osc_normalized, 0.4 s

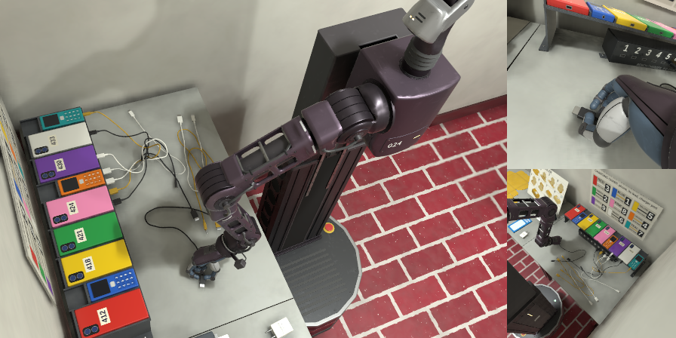R 105 -477 3, 36 -22 -91, -50 -87 1, 2, tips 17 30 88, 15 53 92, 5 36 62, -8 34 56, -18 33 50. Base. Camera 575 -745 1450, -43 32 -84, 43 90 12

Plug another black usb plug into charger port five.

[0.001, -0.001, -0.007, -0.041, 0.021, 0.000, 0.80, -0.012, -0.013, 0.005, 0.000, 0.000, 0.000, 0.000, 0.000, 0.000, 0.000, 0.000, 0.000, 0.000, 0.000, 0.000, 0.000, 0.000, 0.000]
